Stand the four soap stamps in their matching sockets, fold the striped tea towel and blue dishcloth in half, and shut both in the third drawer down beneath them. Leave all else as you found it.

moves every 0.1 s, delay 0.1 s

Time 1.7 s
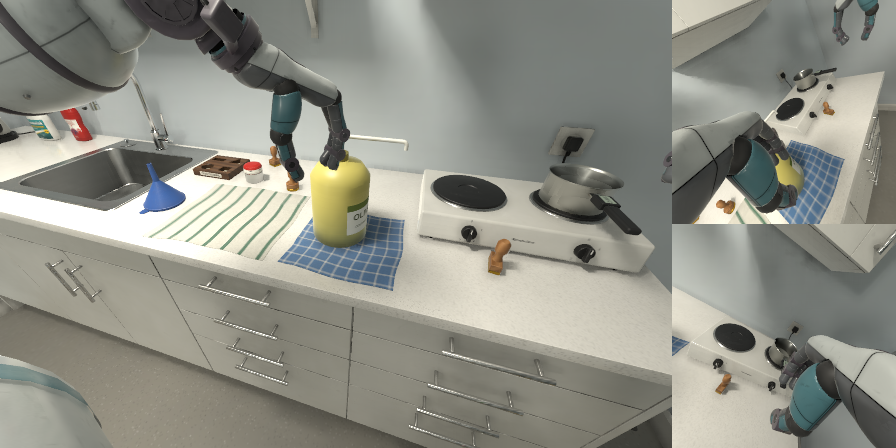C536 R605535316505599512544487589043t522526653i530589655m506590655e651518196 L494542351507600504420508440043t522474653i530411655m506411655e357522320 E534536

R546490480502498499500t501511498i500491498m500496499e502510459 L554506501502508497500t501489498i500508498m500504499e534463521
R542491482503498499500t500502500i500501500m500499500e500508464 L554509502502508497500t500498500i500499500m500499500
R532494487502498499500t500505500i500498500m500498500 L553512503501507497500i500497500m500499500
R520496491501499499500t499496501i500505501m500502500 L552514504501507497500i500495501
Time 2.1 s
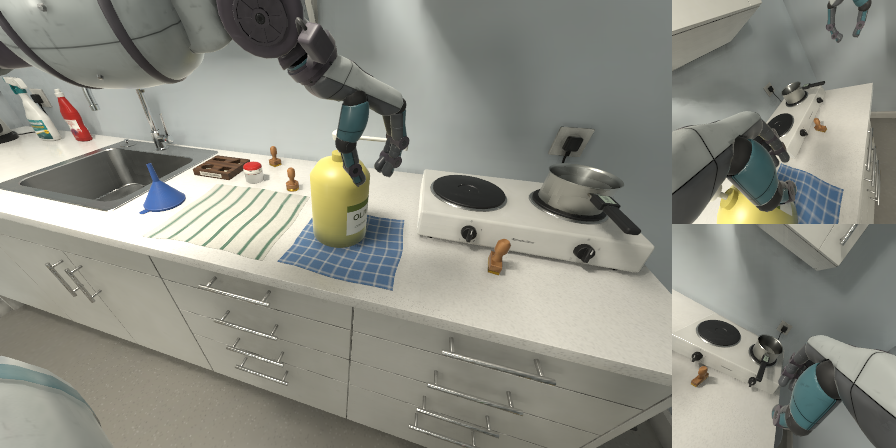C536 R624531308506599515540484590034t522531652i530585654m506587654e653523178 L518546351510599505414511450035t522469653i530415654m506413654e372504329 E534536

R511498496m500501500 L551517505501507497500
R504499499 L551519506501507497500
L550521506502507497500e545492521
L549523507502507497500
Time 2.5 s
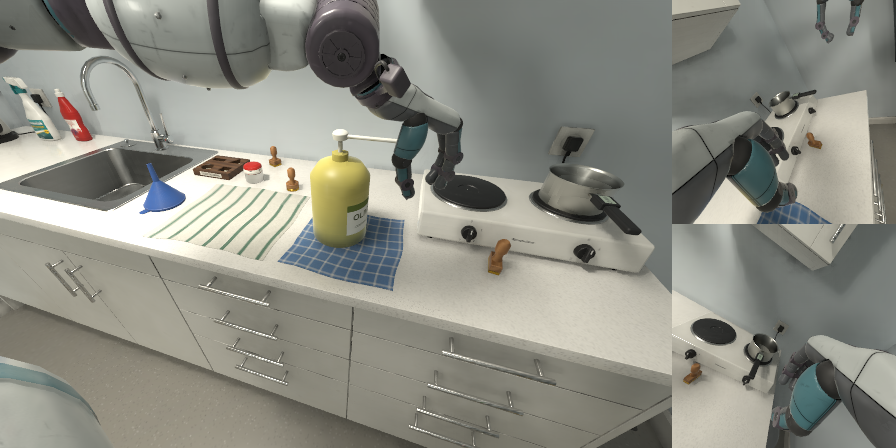C536 R628530306507599516539483590039t521528653i530588655m506588654e653524173 L541553353513599504410514459040t522472653i530411655m506412654e392493338 E534536

R500500500 L549524507501507497500
L549524507501507497500
L549525506501507497500
L549525507502507497500
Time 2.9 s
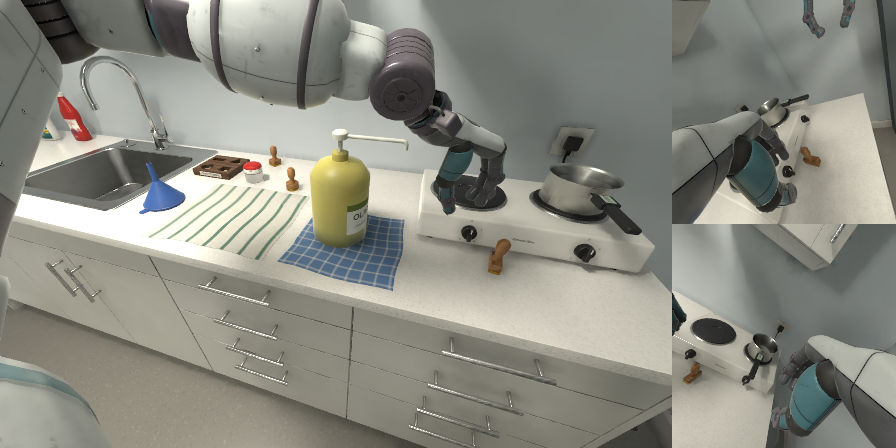C536 R628530306507599516539483590039t521528653i530588655m506588654e653524174 L562563355516599504406516469040t522472653i530411655m506412654e413491346 E534536

L546523507502506497500e544512515
L543522506501506497500
L534517506501505497500
L522511504501503498500e519513507
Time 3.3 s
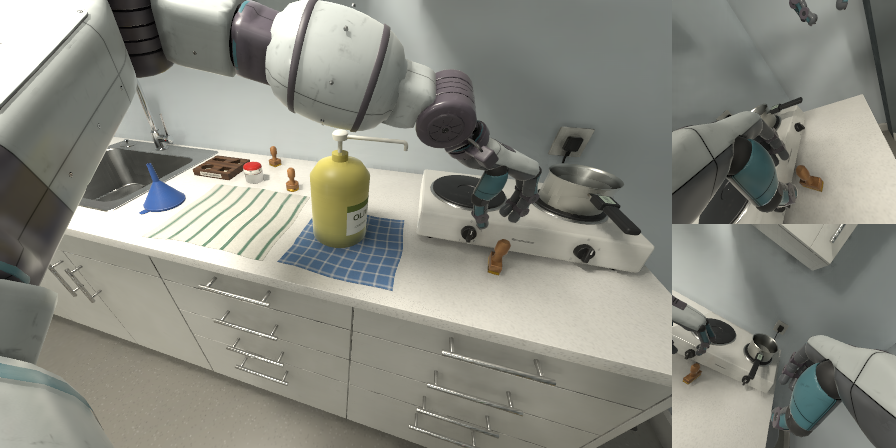C536 R628530306507599516539483590039t521528653i530588655m506588654e653524174 L581574358519598504404519479040t522472653i530411655m506412654e433495352 E534536

L511505502e507514506
Le502508503
hold
L500499501
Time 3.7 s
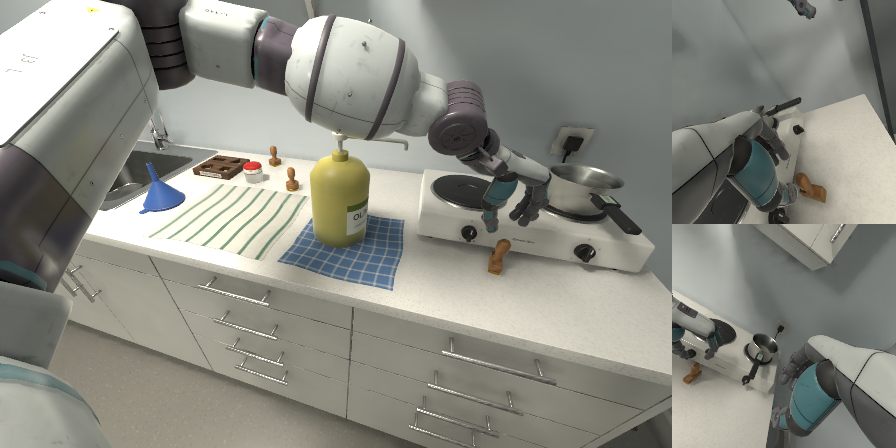C536 R628530306507599516539483590039t521528653i530588655m506588654e653524173 L586575358520598504404520480040t522472653i530411655m506412654e439499354 E534536

hold
L501504499
L502509496
L503517494e504513505
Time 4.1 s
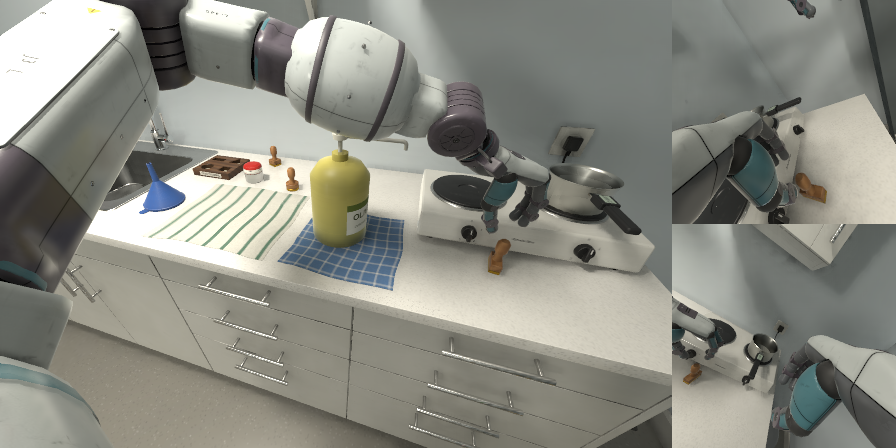C536 R628530306507599516539483590039t521528653i530588655m506588654e653524174 L586576358520598504404521480040t522472653i530411655m506412654e439499354 E534536

L504524493e503528510
L503529495e504527509
L502529498t500499500i500501500e504519506
L501524499t500495500i500505500m500504500
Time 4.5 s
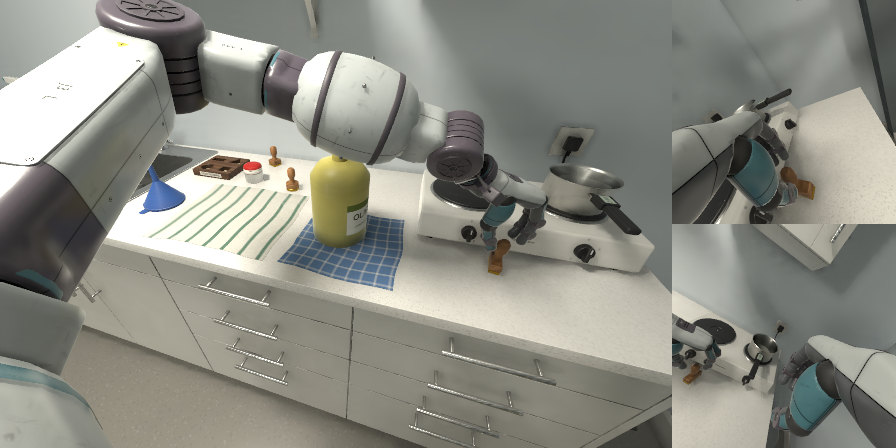C536 R628530306507599516539483590039t521528653i530588655m506588654e653524173 L588587356520598504404520480040t522472653i530411655m506412654e441507357 E534536

L500518499t500494500i500506500m500505500
L500511499i500506500
Lt500496500i500506500m500505500
L500501500t500496500i500506500m500505500
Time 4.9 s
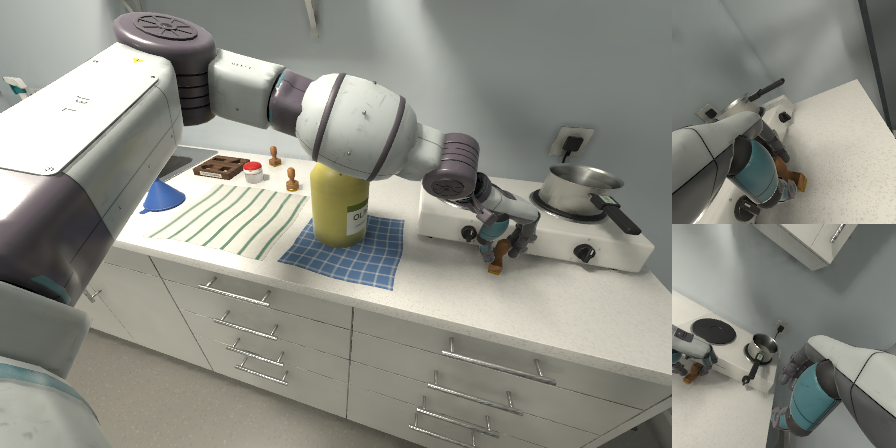C536 R628530306507599516539483590039t521528653i530588655m506588654e653524174 L588594355520598504404520480029t522466653i530418655m506416654e442512359 E534536

Li500506500m500505500
Lt500496500i500506500m500505500
Lt500496500i500506500m500505500
Lt499495500i500507500m500505500
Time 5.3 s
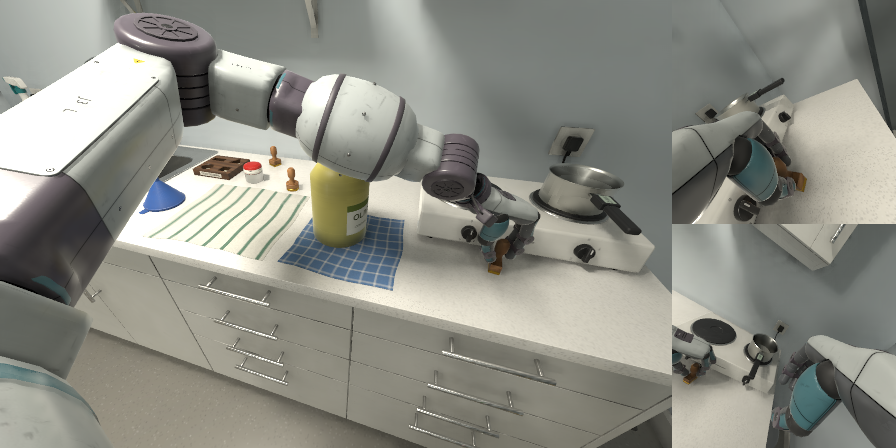C536 R628530306507599516539483590039t521528653i530588655m506588654e653524174 L588594355520598504404521480018t522462653i530425655m506423654e442512359 E534536

Lt499495500i500507500m500505500
Lt500495500i500507499m500505500
Lt500499500i500503499m500501500
Lt501494498i500504498m500501499
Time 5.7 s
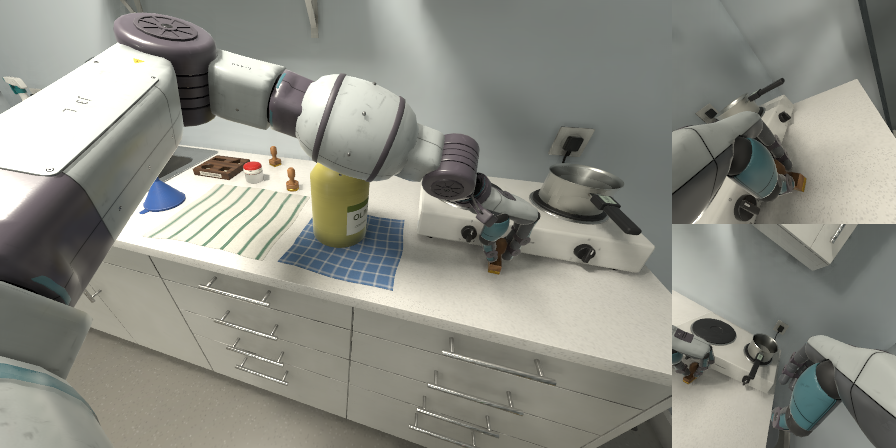C536 R628530306507599516539483590039t521528653i530588655m506588654e653524174 L588594355520598504404521480009t521459654i530432655m506427655e442512359 E534536

Lt501490497i500505498m500502499
Lm500502498
L500495500t500493498
L500488500t500494498m500504498
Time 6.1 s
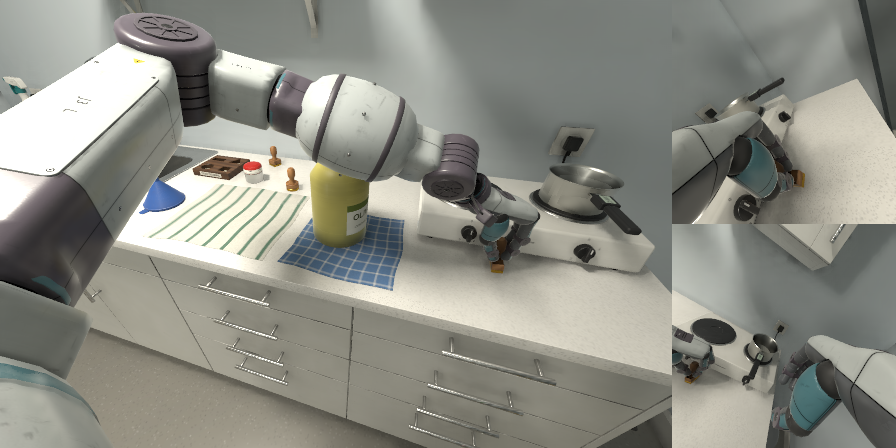C536 R628530306507599516539483590039t521528653i530588655m506588654e653524173 L588594355520598504404520480005t522456653i530434654m506427654e442512359 E534536

L496478499
L489468497
L479462493t500493498i500504499m501505498e473483493
L469460490t500492498
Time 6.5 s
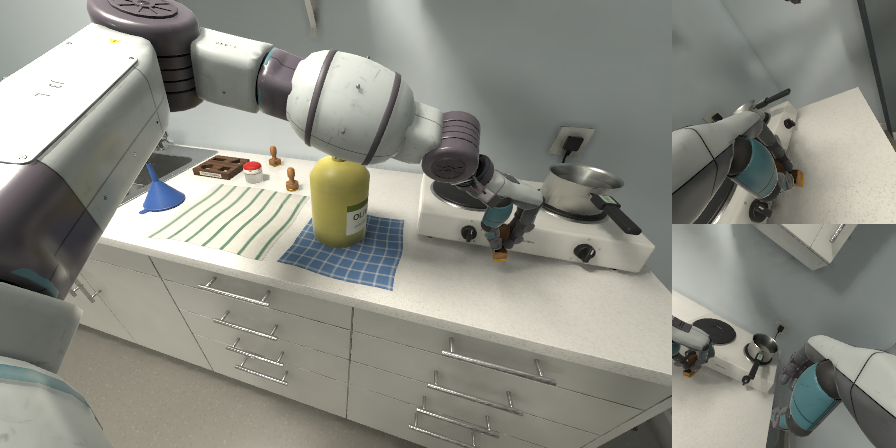C536 R628530306507599516539483590039t521528653i530588655m506588654e652524173 L585583355520598504404521480004t522455652i530435654m505427654e438507357 E534536

L462461488t500491497i499505498m501506498
L460461487
L461462487
L462462487i500504499e457494486
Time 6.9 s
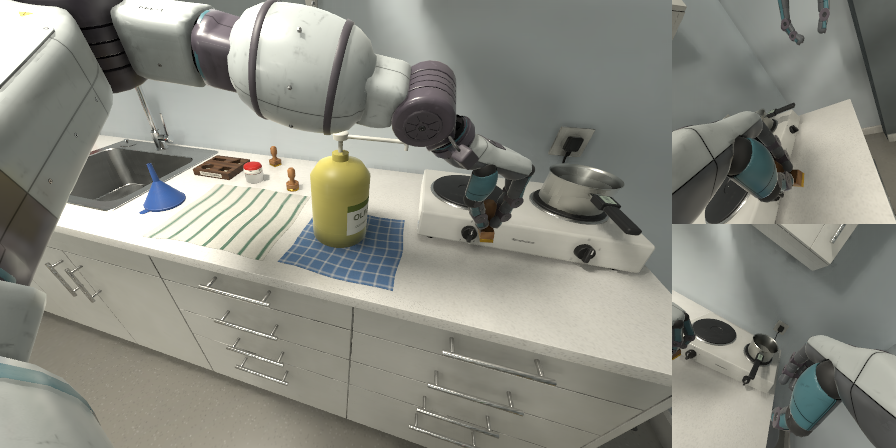C536 R628530306507599516539483590039t521528653i530588655m506588654e653524173 L569566349521598505404521480003t522455652i530435654m506427654e421500352 E534536

L462461487e458499486
L461461488e459498484
L460462489e459499482
L459463491e460503482
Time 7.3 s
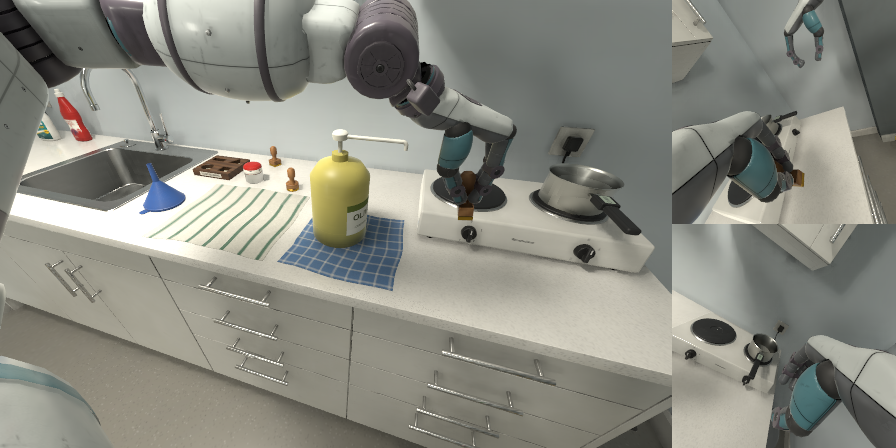C536 R628530306507599516539483590039t521528653i530588655m506588654e653524173 L552550344521598505404521480003t522455652i530436654m506427654e403498346 E534536

L457465494499498501500e459506481
L455466498499497501500e460510481
L453470503499496501500
L452475509499494501500
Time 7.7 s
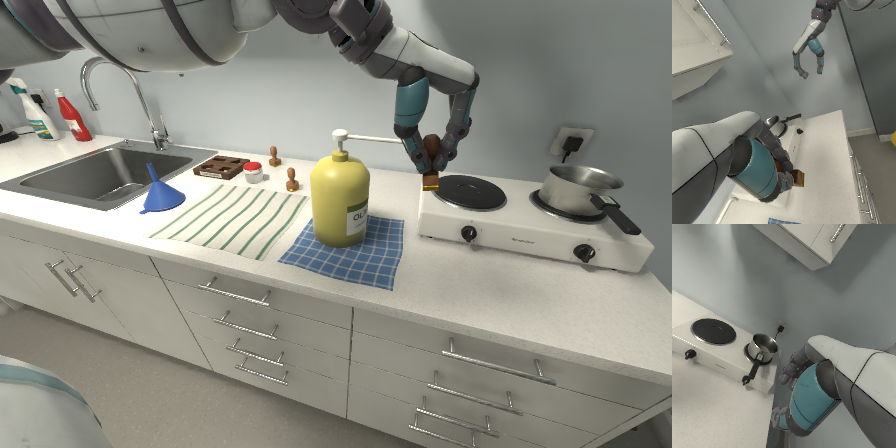C536 R628530306507599516539483590039t521528653i530588655m506588654e653524174 L533535342521598505405521477003t522455652i530436654m506427654e385501337 E534536

L451480516499493501500
L451485521499491502500
L452491527499490502500
L454497532499489502500
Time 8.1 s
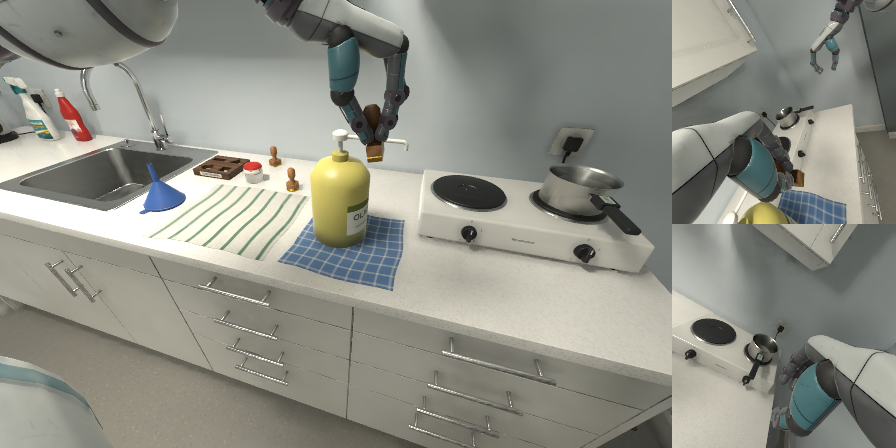C536 R628530306507599516539483590039t521528653i530588655m506588654e653524173 L512527349520598506408520466003t522455652i530436654m506427654e369510329 E534536

L457503536499488502500
L460507538499487502500
L462510540499487502500
L464513541500487502500
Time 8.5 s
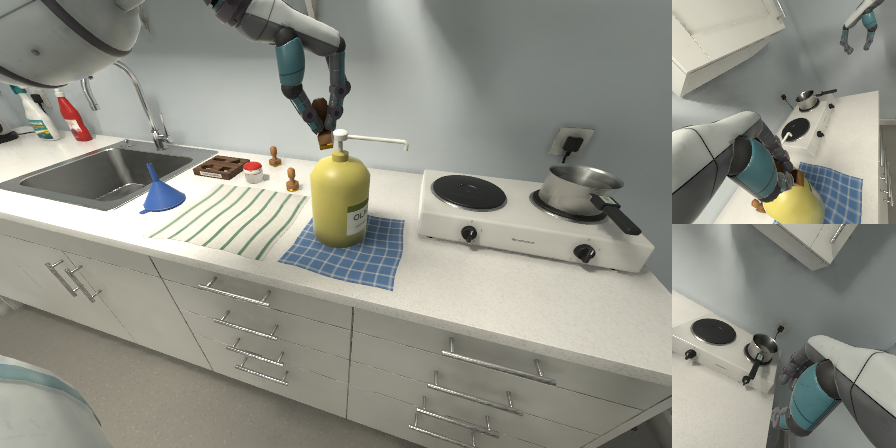C536 R628530306507599516539483590039t521528653i530588655m506588654e653524173 L493529364517598507415518450003t522455652i530436654m506427654e359522322 E534536

L466515543500487502500
L466516543500487502500
L466516543500486502500
L466516543500486501500
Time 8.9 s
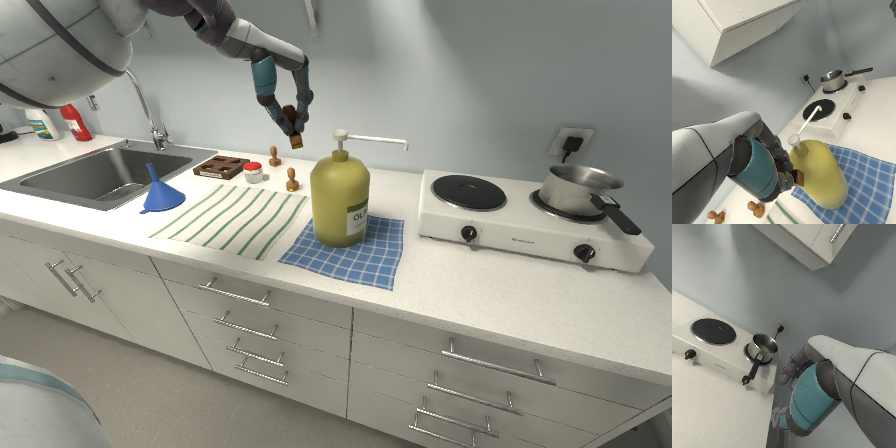C536 R628530306507599516539483590039t521528653i530588655m506588654e653524173 L478535382514599509426516435003t522455652i530436654m506427654e354530319 E534536

L466516543500487501500i500503499m500507497
L466516543500487502500
L466516543500486502500
L465517543500486502500
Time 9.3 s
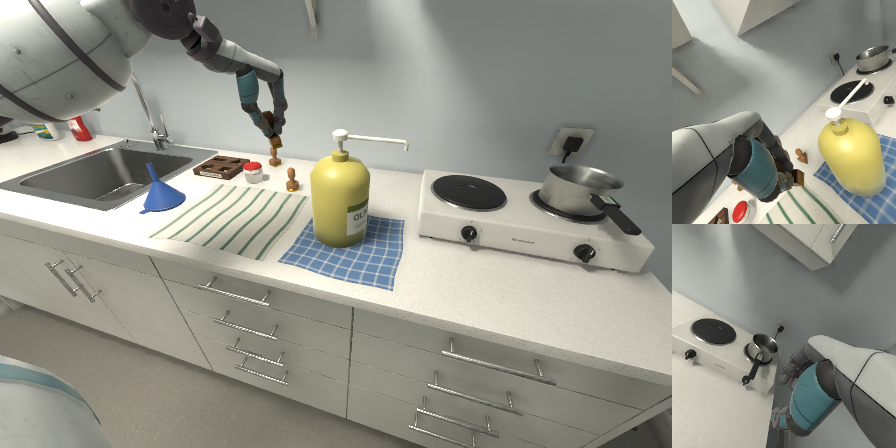C536 R628530306507599516539483590039t521528653i530588655m506588654e653524173 L463542400511599510440515422003t522455652i530436654m506428654e352535317 E534536

L465516543500487501500
L466516543500487501500
L466516543500486502500
L466516543500486502500
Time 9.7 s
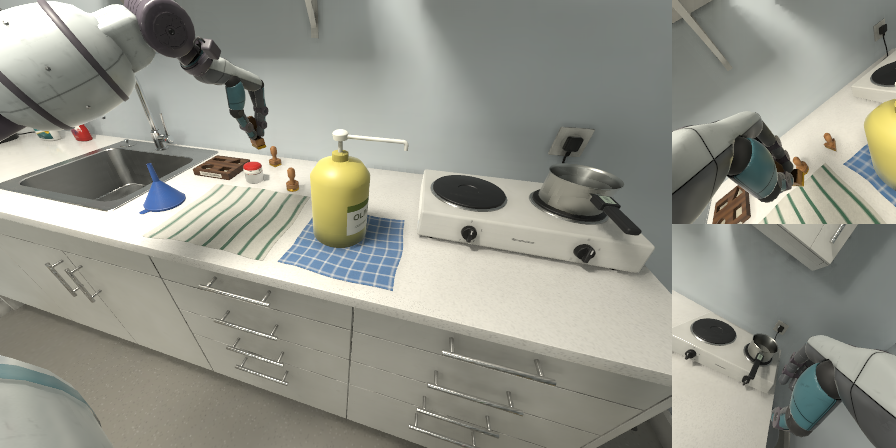C536 R628530306507599516539483590039t521528653i530588655m506588654e653524173 L448549418508599510456513411003t522455652i530436654m506428654e352537316 E534536

L466516543500487502500
Re501500500 L465516544500487502500e506496507
L465517543500486502500e507496509
L464518545500486502500
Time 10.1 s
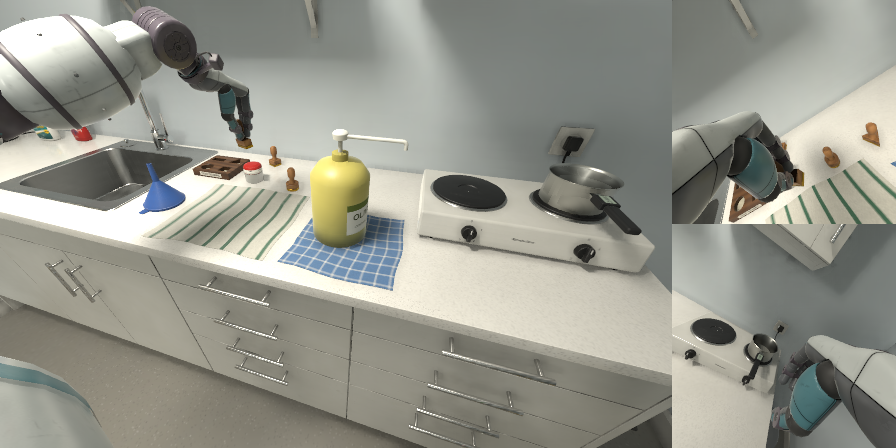C536 R628530306507599516539483590039t521528653i530588655m506588654e653524173 L434555436504599510473510404003t522455652i530436654m506428654e354535319 E534536

L465516545500487501500
L465515543500487502500
L465516543501486502500
L466516543501486502500
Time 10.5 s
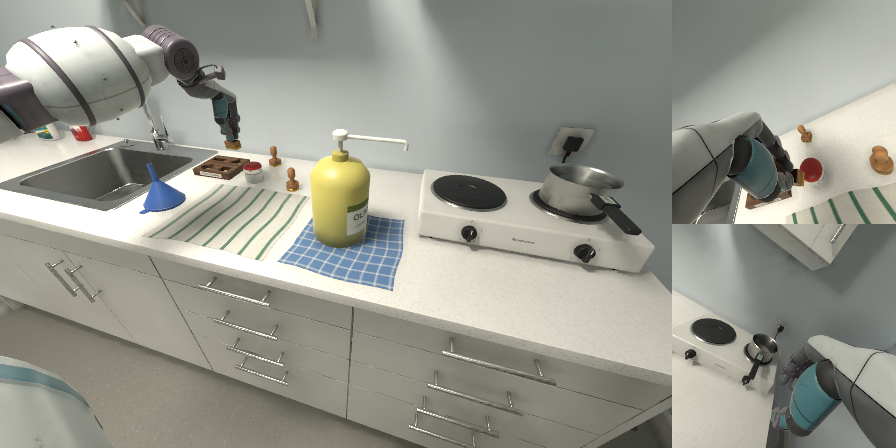C536 R628530306507599516539483590039t521528653i530588655m506588654e653524173 L418563454501600508492508401003t522455652i530436654m506428654e359530324 E534536

L465516543500487502500
L465516543500487502500
L465516543501486502500e530492525
L465516543501486502500
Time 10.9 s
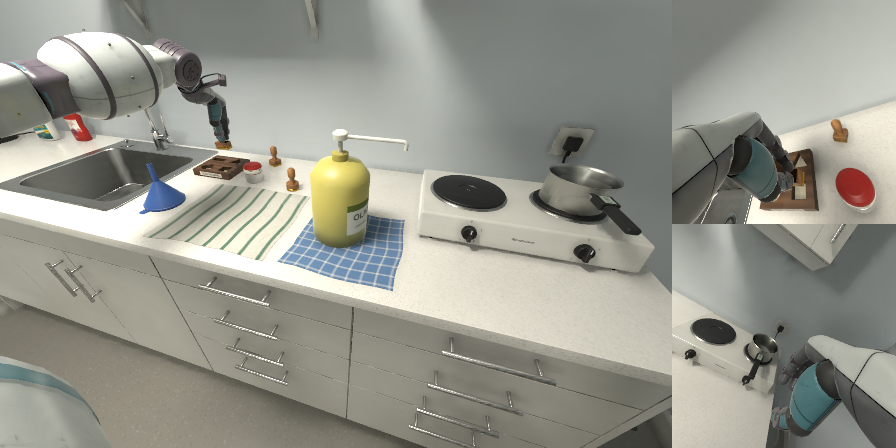C536 R628530306507599516539483590039t521528653i530588655m506588654e653524173 L403570472498600506511507401003t522455652i530436654m506428654e368524332 E534536

L467516542501487502500
L469514540501488503500
L473515533500490503500
L481519524501493502500
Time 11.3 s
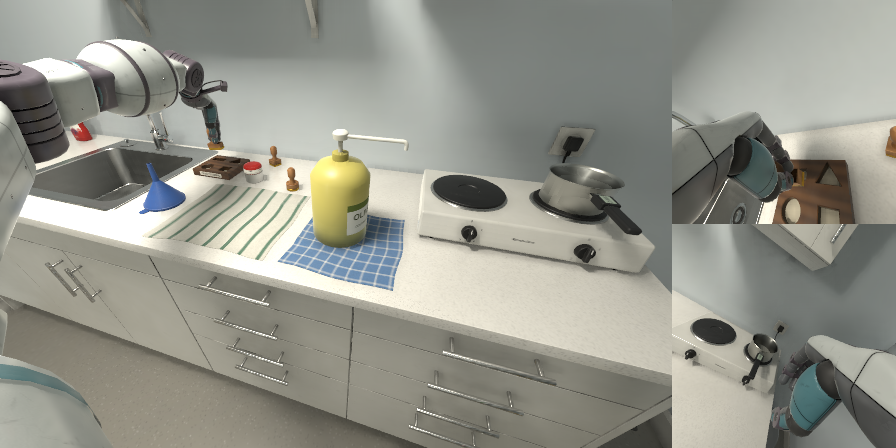C536 R628530306507599516539483590039t521528653i530588655m506588654e653524173 L390576489496600505529506404003t522455652i530436654m506428654e386522345 E534536

L489521515501495502500
L494519507
L498513503t499492498i499502499m501508496
hold
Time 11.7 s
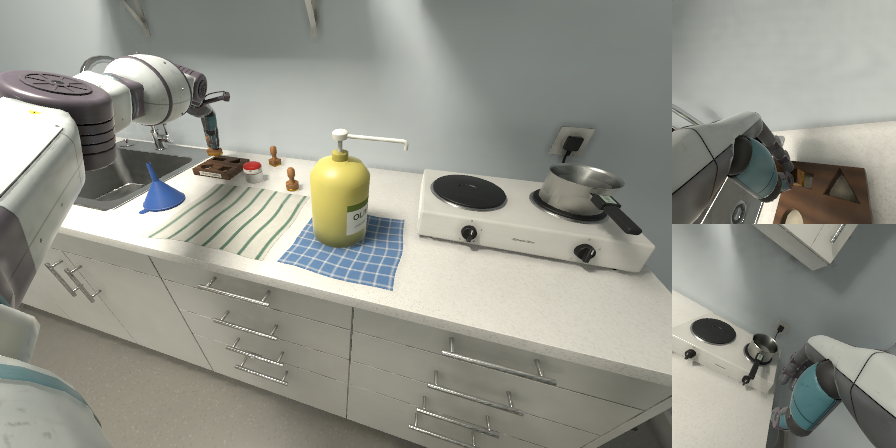C536 R628530306507599516539483590039t521528653i530588655m506588654e652524173 L385585494495600504534506406003t522455652i530436654m506428654e399528352 E534536

hold
L500499500501500500500
hold
hold
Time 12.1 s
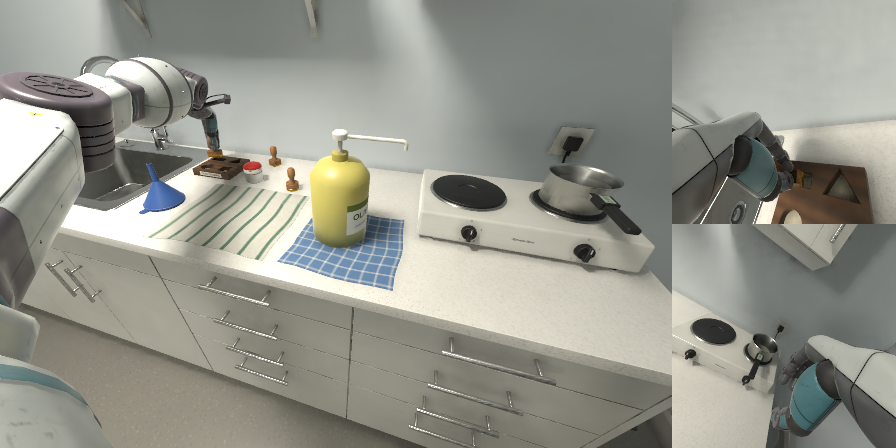C536 R628530306507599516539483590039t521528653i530588655m506588654e652524173 L385585494494600505534507406003t522455652i530436654m506428654e398528352 E534536

L501500500499501500500
L503500501499502501500
L506501501498504501500
L507501501497505501500
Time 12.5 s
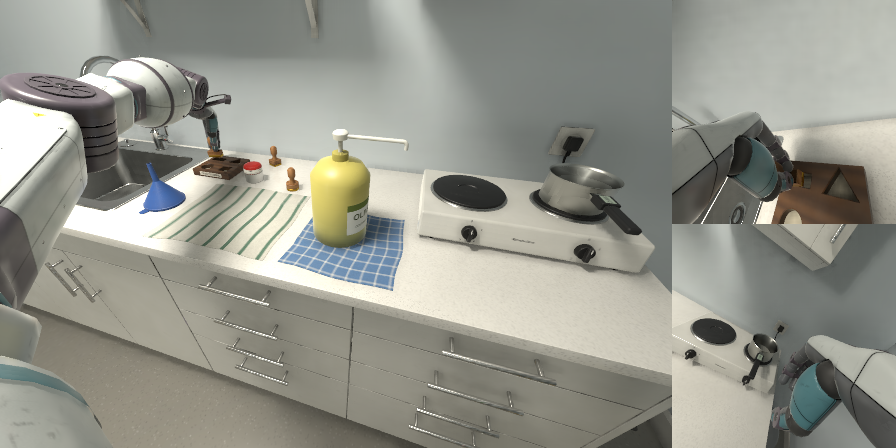C536 R628530306507599516539483590039t521528653i530588655m506588654e653524173 L386585495494600504532506405003t522455652i530436654m506428654e399529352 E534536

L505501501497504501500
L503501501498503501500
hold
hold
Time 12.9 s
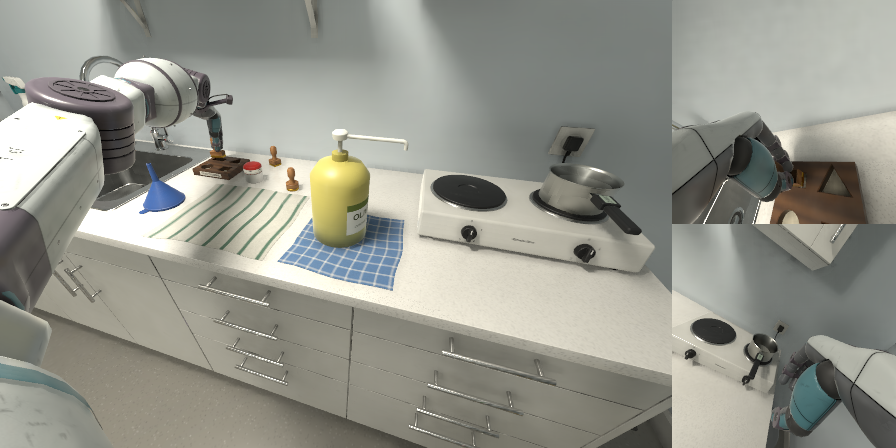C536 R628530306507599516539483590039t521528653i530588655m506588654e652524173 L388586495493600501526503404003t522455652i530436654m506428654e404530354 E534536

L500499499
hold
hold
L500501502499501500500
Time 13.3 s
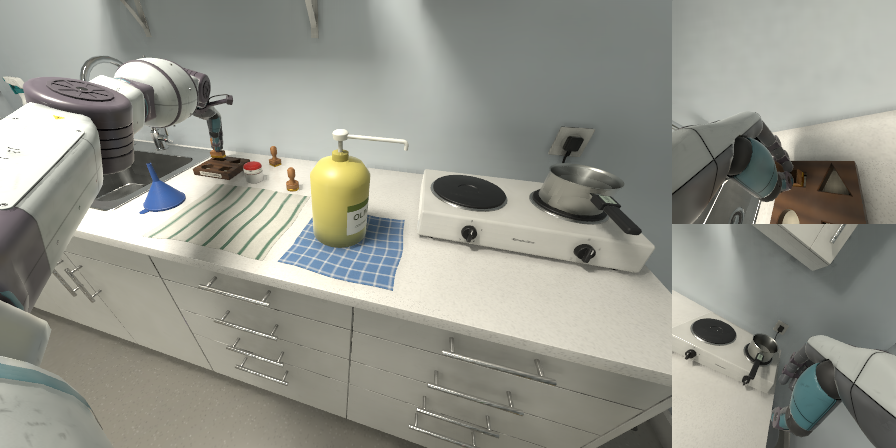C536 R628530306507599516539483590039t521528653i530588655m506588654e653524173 L388586495492600501526503404003t522455652i530436654m506428654e404530354 E534536

L500503503498502500500
L501505502
L500505500
L499505499
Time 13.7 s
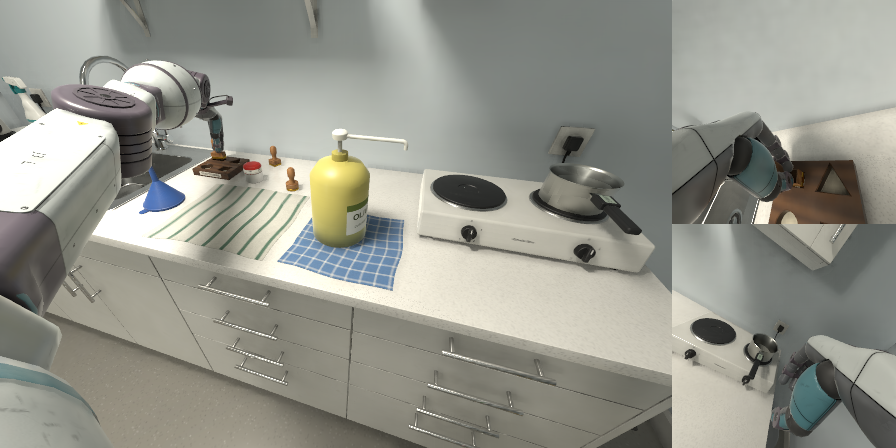C536 R628530306507599516539483590039t521528653i530588655m506588654e652524173 L388588495493600499524501403003t522455652i530436654m506428654e409533356 E534536

L499505500
L500506500
L501507500
L500506500t498491497i500501499m500506497
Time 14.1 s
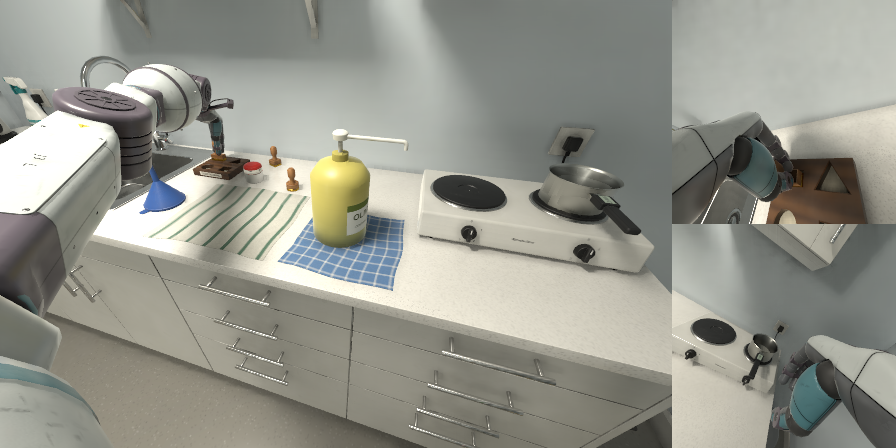C536 R628530306507599516539483590039t521528653i530588655m506588654e652524174 L388590495492600500524502403003t522455653i530436654m506428654e409534357 E534536

hold
hold
hold
L500503502
L500501504500499500500
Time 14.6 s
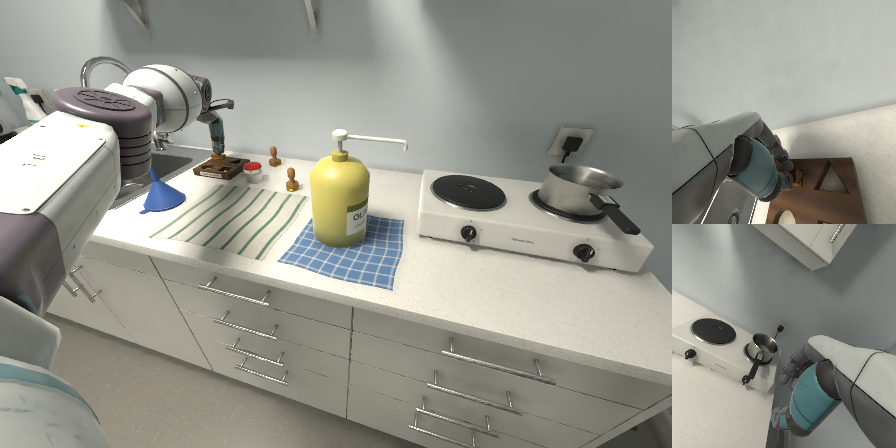C536 R628530306507599516539483590039t521528653i530588655m506588654e652524174 L388590495492600500524502403003t521454652i530435653m505427654e409534357 E534536

L499501504500495501500t499492498m501508497
L498501502500492501500
L497501498500498500500
L497502496500507500500
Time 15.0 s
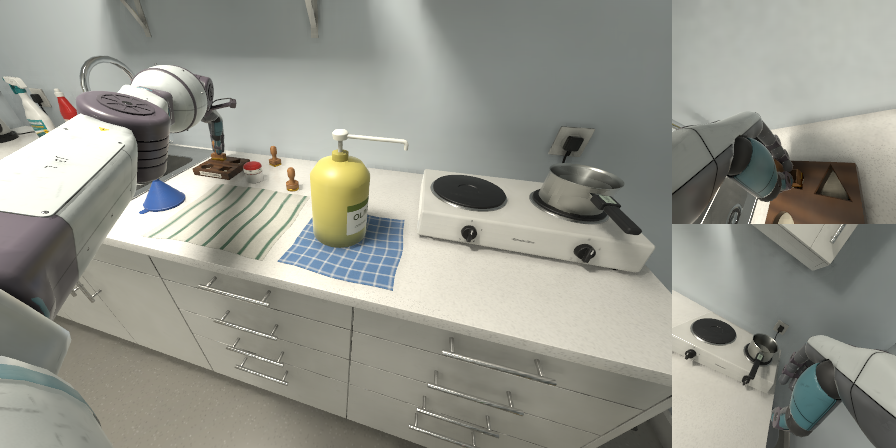C536 R628530306507599516539483590039t521528653i530588655m506588654e652524173 L388590496492600499531501405003t521455652i530435653m505427654e415536358 E534536

L497502495500511500500
L499502496500510499500
L502503498500502499500
L504503500500494500500
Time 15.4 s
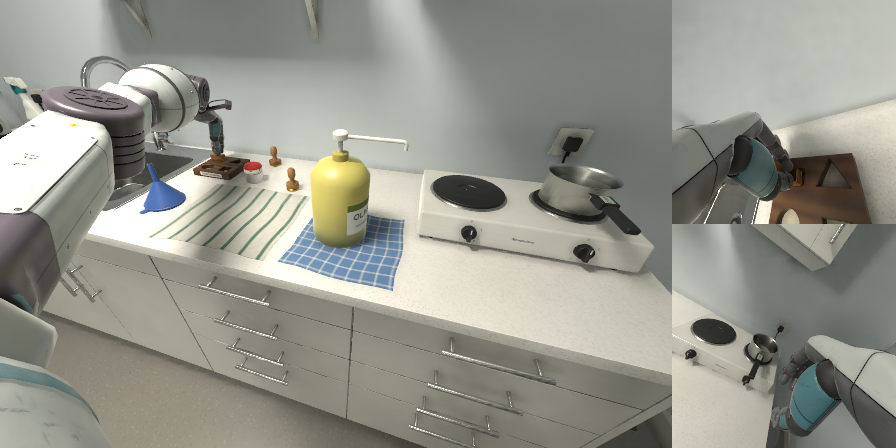C536 R628530306507599516539483590039t521528653i530588655m506588654e653524174 L387590495492600500519502402003t521454652i530435653m505427654e406533356 E534536

L504504502499490500500
L503504503499491500500
L501505503500498500500
L499505503500505500500
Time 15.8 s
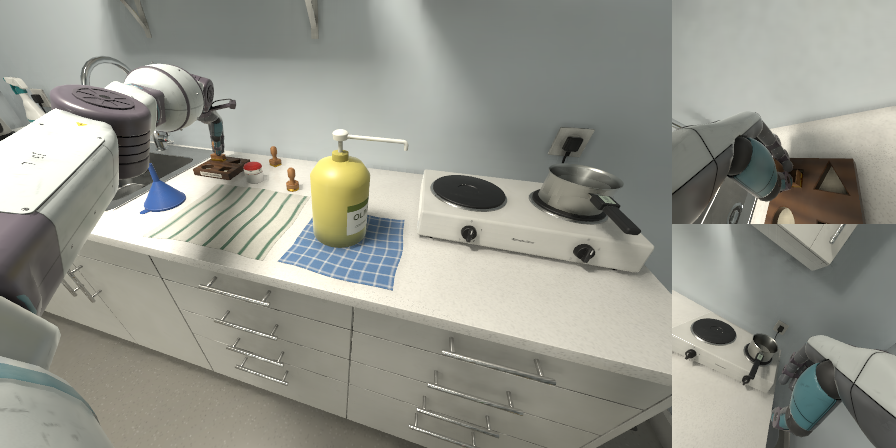C536 R628530306507599516539483590039t521528653i530588655m506588654e652524174 L388590495492600499530501404003t520455653i530435653m505427654e409533357 E534536

L499505501
L499505500500502500500
hold
hold
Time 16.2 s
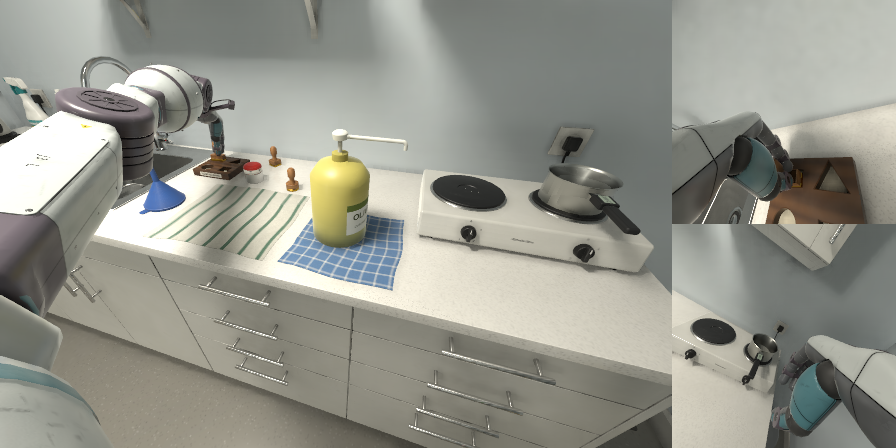C536 R628530306507599516539483590039t521528653i530588655m506588654e652524174 L388590495491600499525501403003t521455653i530435653m505428653e409534357 E534536

L501503503
L501501504500499499500
L500501503500495499500
L497501502500493500500
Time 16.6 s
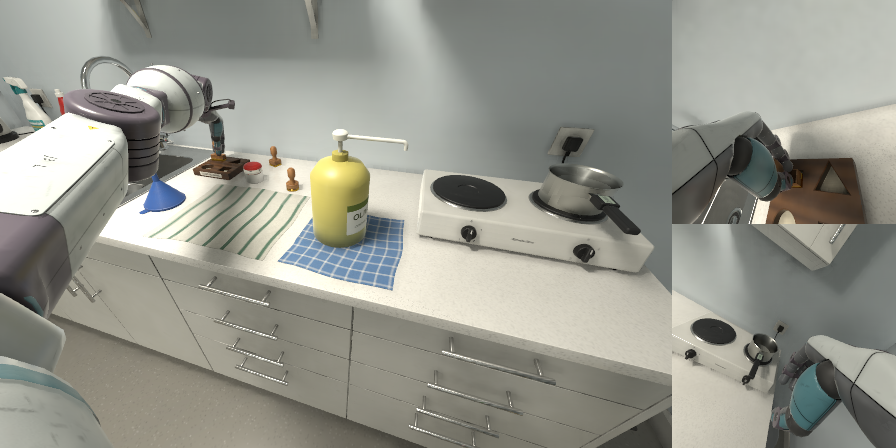C536 R628530306507599516539483590039t521528653i530588655m506588654e653524174 L388590496492600499525501403003t521455653i530435653m505428653e412535358 E534536

L497501499500499501500
L498502497500507500500
L497502495500510500500
L499503496500510500500
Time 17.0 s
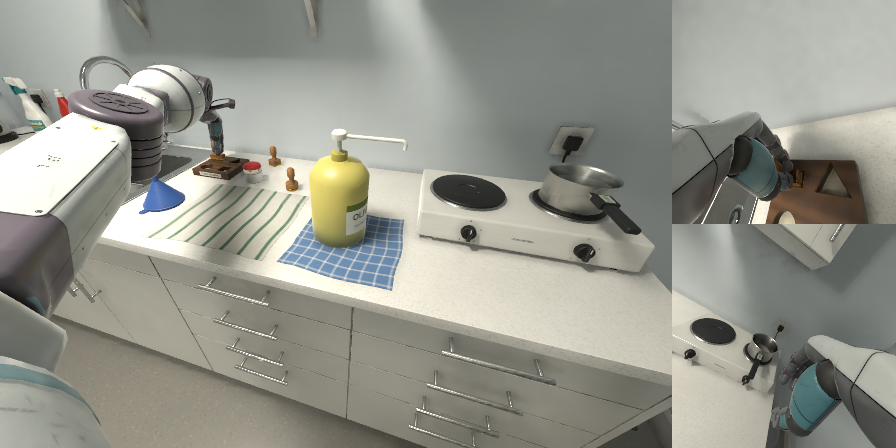C536 R628530306507599516539483590039t521528653i530588655m506588654e652524173 L387590495492600499526501403003t521455653i530435653m505428653e411535357 E534536

L502503498500502500500
L503504500500494499500
L504504501500490499500
L503504503499491500500
